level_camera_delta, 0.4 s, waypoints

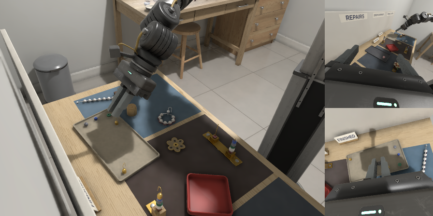R -105 425 481, -52 76 -39, -60 0 80, 12. L 359 293 14, -88 24 41, 43 7 90, 110. Base. Camera 507, 3 65 76, 100 -4 0

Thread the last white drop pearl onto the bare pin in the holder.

R604486482495477506488 L500500500 B500500500
